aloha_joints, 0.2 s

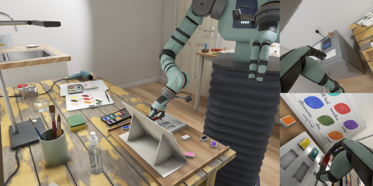R joints 6 35 -32 101 17 -90 93, 403 -319 790, -2 -18 -98, 88 -47 7, 15, tips 14 20 90, 14 58 91, 5 38 53. L joints 68 16 -41 81 65 -116 93, 566 -3 1090, 0 0 -100, -100 0 0, 81, tips 13 10 103, 18 -89 104, 3 -89 105. Torso joints 342. Base. Camera 1067 -34 1209, -81 -44 -37, -48 88 -1
[1.188, 0.272, -0.719, 1.422, 1.141, -2.019, 1.629, 1.00, 0.013, 0.010, 0.103, 0.018, -0.089, 0.104, 0.003, -0.089, 0.105, 0.108, 0.612, -0.553, 1.768, 0.293, -1.569, 1.621, 0.19, 0.014, 0.020, 0.090, 0.014, 0.058, 0.091, 0.005, 0.038, 0.053, 0.342, 0.000, 0.000, 0.000]

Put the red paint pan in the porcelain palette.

[1.188, 0.273, -0.719, 1.423, 1.141, -2.020, 1.629, 1.00, 0.013, 0.010, 0.103, 0.018, -0.089, 0.104, 0.003, -0.089, 0.105, 0.114, 0.645, -0.567, 1.737, 0.281, -1.511, 1.589, 0.00, 0.014, 0.024, 0.089, 0.015, 0.051, 0.089, 0.005, 0.037, 0.053, 0.342, 0.000, 0.000, 0.000]
